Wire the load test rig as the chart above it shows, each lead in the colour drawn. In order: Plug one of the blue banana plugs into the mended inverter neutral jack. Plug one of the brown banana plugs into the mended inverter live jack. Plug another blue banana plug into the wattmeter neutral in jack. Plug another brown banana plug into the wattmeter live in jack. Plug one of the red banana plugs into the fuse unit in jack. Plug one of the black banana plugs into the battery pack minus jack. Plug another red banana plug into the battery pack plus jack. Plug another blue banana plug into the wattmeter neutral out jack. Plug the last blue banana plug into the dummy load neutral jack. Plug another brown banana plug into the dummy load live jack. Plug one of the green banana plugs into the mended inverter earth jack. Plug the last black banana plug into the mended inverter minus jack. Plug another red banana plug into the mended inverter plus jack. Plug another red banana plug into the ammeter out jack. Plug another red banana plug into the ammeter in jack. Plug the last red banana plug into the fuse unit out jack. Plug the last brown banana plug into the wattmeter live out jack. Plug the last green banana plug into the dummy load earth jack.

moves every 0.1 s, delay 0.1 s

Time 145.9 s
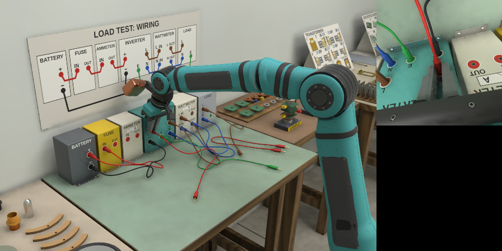C525 R465666595472592527431500428010

hold
hold
R505493494
R513482486500498500500
R521475474500491500500
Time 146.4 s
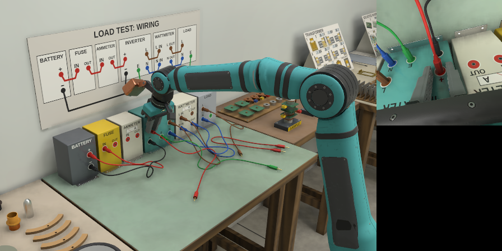C525 R466666594472592527431500428023

R527476462500478500500
R529486454500466499500
R527497451499458498500
R525505451499454497500
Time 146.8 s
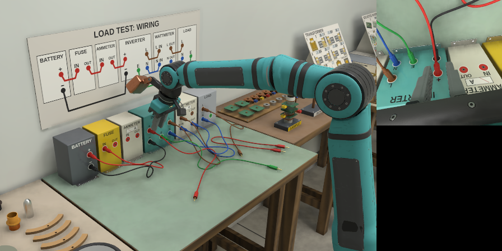C525 R473660585469592522444501417023

R523509451498452497500
R523511451499451497500
R524511451499451497500
R524511451499451498500
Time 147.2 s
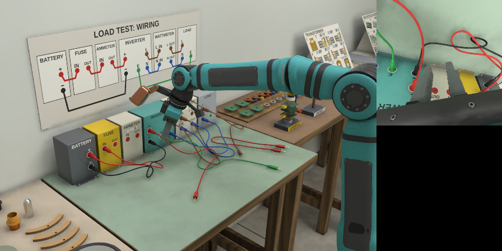C525 R480662571465594505489501401023

R525512451499451499500
R525511451499451500500
R526512451498450501500
R526513451497450502500
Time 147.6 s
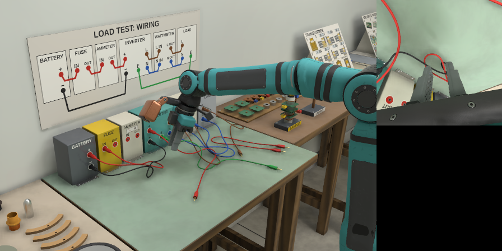C525 R487666556469594488539501408023

R527514451496451502500
R530516447496451502500
R533518442496451501500
R534519441497454501500
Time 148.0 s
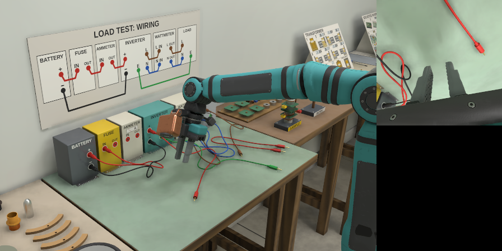C525 R495670542477593471580501439023

R533518443497461500500
R527515454498471500500
R517510470
hold
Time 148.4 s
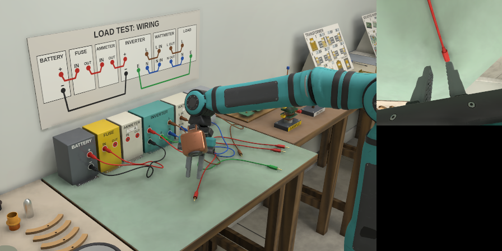C525 R505676525491592462598501479023

hold
hold
hold
hold
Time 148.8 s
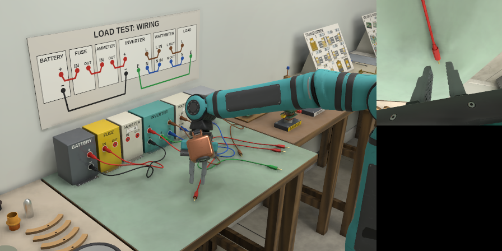C525 R507677521494592461599500486023

hold
hold
R501499500
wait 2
R499510499499502500500
R498520498497504500500
R497529498
R498530499
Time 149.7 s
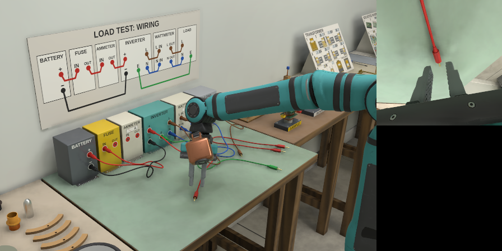C525 R507681521493591460599500484023

R500522499
hold
hold
R501501500500500500476
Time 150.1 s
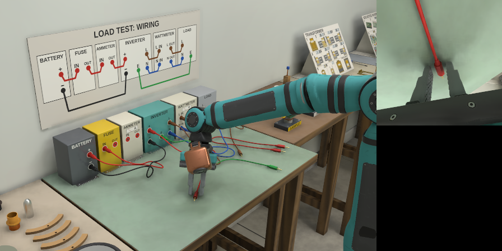C525 R506688521493591459598500482023

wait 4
R500499499
hold
hold
R500481500500501500500
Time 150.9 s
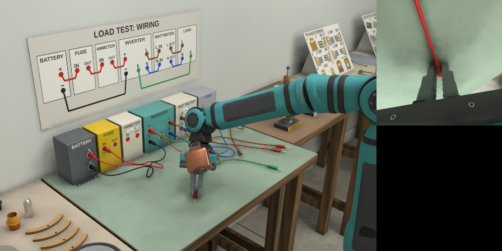C525 R506688521493591459598499482011

R498464503500504500500
R491451512501515500500
R482450522501528500500
R474461531502539500500
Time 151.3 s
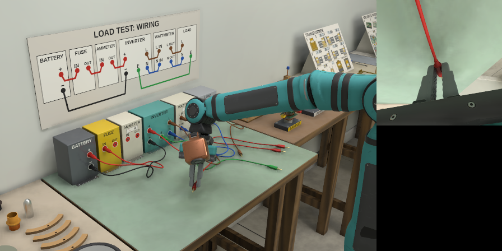C525 R505678523490591460597499475011

R469472537503546499500
R467482540503549499500
R467486542503551498500
R467488543503551499500
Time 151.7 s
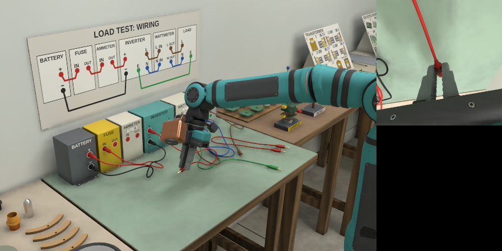C525 R495670533475592470575499434011

R468489543502551499500
R468490544502551500500
R468490544501551501500
R468490544501551502500
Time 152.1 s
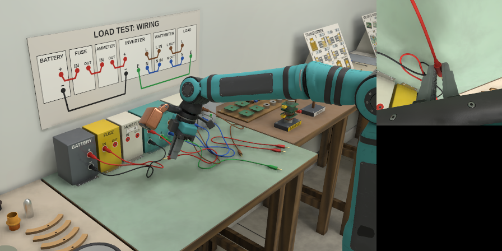C525 R486667547466593488531499405011

R469490543501551503500
R469491543502551504500
R469492544502551504500
R467495546503550504500
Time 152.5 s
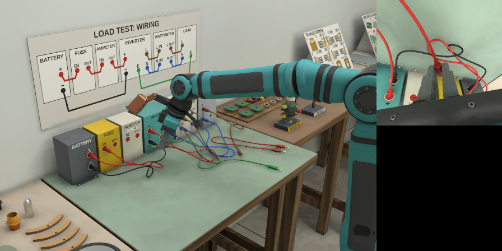C525 R476664560463592507478499402011

R464500549503547503500
R464507545502536502500
R467514539502524501500
R477513526
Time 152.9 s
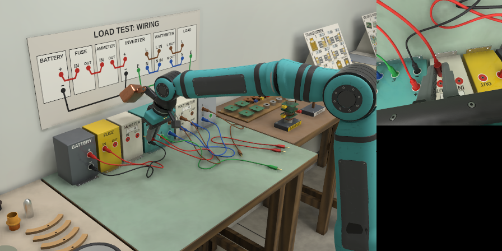C525 R465664574468591525437499423011

hold
hold
hold
hold
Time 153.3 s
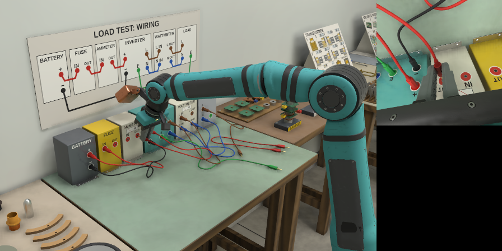C525 R461667579470591529431500427011

R500499500
R499499501
R498499503
R496499504
R495499505
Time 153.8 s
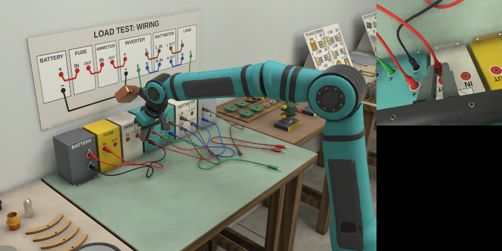C525 R460667580470591529431500427011

R495499505
R495499505
R495499505
R494499505
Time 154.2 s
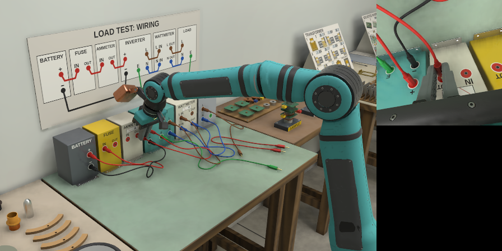C525 R459667581470591529431500427011

R493499506
R493499506
R494499506
R493499507
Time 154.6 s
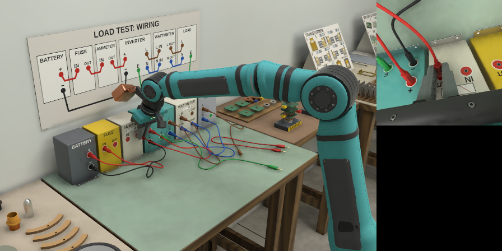C525 R457667582470591528431500427011

R492499508
R491500508
R491499508
R500499500500500500500
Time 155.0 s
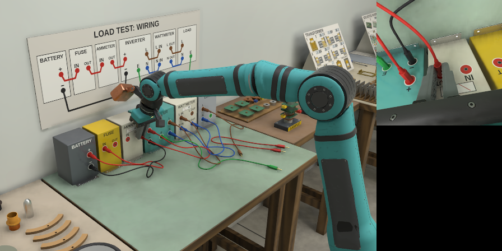C525 R456667583471592527431500427011

R500499500501500502500
hold
hold
hold
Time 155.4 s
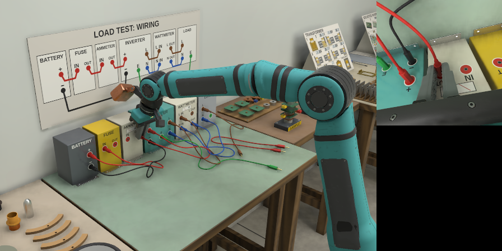C525 R456667583471592527431500427011

hold
R501498499500500500500
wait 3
R501498499500500500513
hold
hold
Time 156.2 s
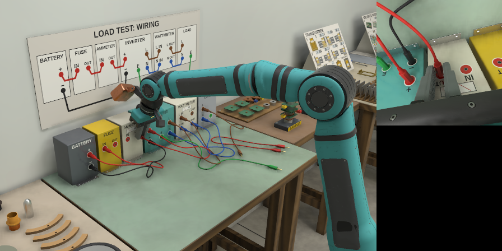C525 R456667583471592527431499427023

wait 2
R507492495501501501500
R516480489502502501500
R534474486502511501500
R553476490501524500500
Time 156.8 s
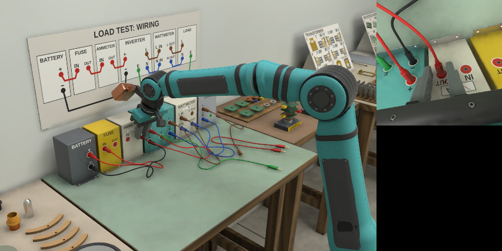C525 R458666582470591528431499428024

R566487498499536499500
R573496505498544499500
R575502510497548498500
R575505511496550498500
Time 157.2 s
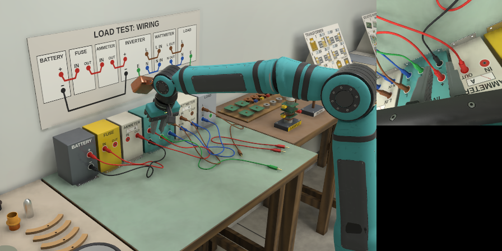C525 R475660581480591535413499451024

R576507512495550498500
R576507512495550499500
R576507511496550499500
R576508511497551500500
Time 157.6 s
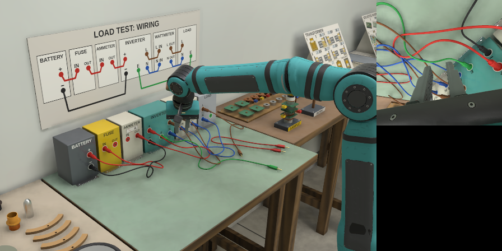C525 R497662584499593536400499500024

R576508510498551499500
R576508510499551499500
R576509509500551498500
R575509509501550497500
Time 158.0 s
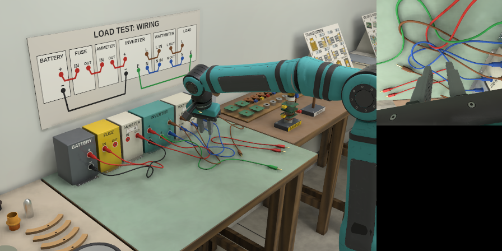C525 R520665588516594529414499551024

R574510508502550496500
R574510507502550495500
R574510507502550494500
R575510508501550494500
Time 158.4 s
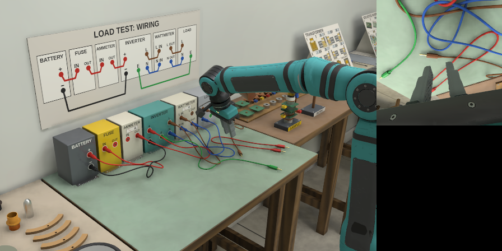C525 R542668591530594518451500587024

R578513508501550494500
R582516509500549495500
R579517509500544496500
R572517508499535498500
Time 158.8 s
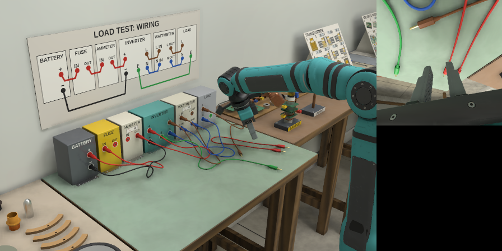C525 R565672594540592500501500600024

R554514506499524498500
R534509503499514499500
hold
hold
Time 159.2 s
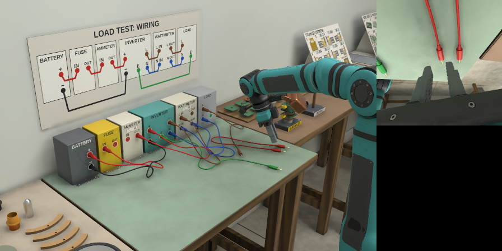C525 R583677596539591487532500595024

hold
hold
R500501499
R501510499
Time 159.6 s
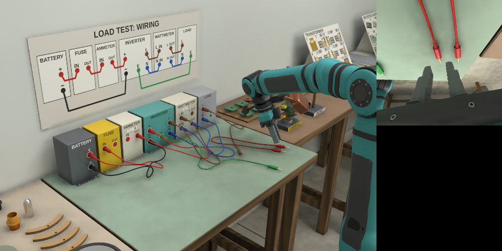C525 R585677596539591485534500594024

R501520499
R501528499
R501529498500501500500
R501521498
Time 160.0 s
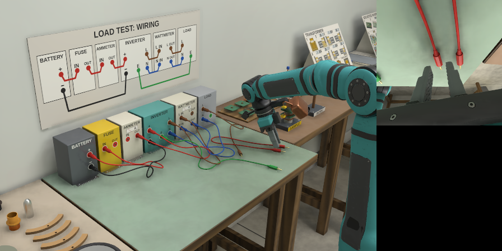C525 R585683596540591485534500594024

R501512498
hold
R500501499501500500476
hold
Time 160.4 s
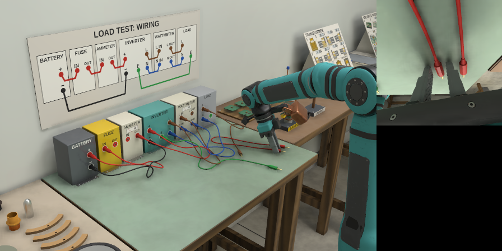C525 R585688596539591485535500594024

hold
hold
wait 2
R501482494500496500500
R501465488500490500500
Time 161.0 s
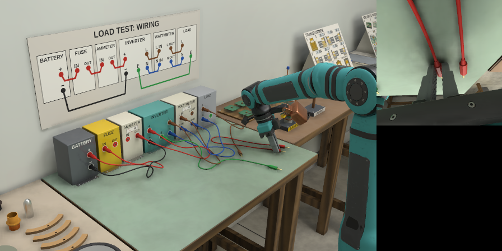C525 R585688596540591486535500594011

R496445478500478501500
R488436469500468502500
R479440464500459503500
R471448462500454504500
